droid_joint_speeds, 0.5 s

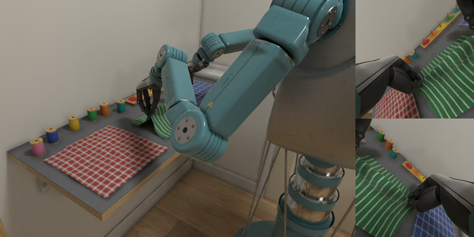R joints 73 2 -88 81 30 -76 75, 519 82 71, 0 0 -100, 98 18 0, 0, tips 15 37 124, 22 47 125, 4 46 124. L joints 20 36 -19 119 17 -86 40, 483 280 72, 0 0 -100, -99 -17 0, 0, tips 17 -36 124, 22 -49 125, 4 -44 124. Torso joints 296. Base. Camera -147 763 461, 63 -62 -47, -69 -72 3

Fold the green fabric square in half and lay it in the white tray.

[0.13, 0.02, 0.14, 0.15, 0.13, -0.20, -0.06, 1.00, 0.000, 0.000, 0.000, 0.000, 0.000, 0.000, 0.000, 0.000, 0.000, 0.18, 0.02, 0.06, 0.14, 0.14, -0.30, -0.02, 1.00, 0.000, 0.000, 0.000, 0.000, 0.000, 0.000, 0.000, 0.000, 0.000, 0.000, 0.000, 0.000, 0.000]
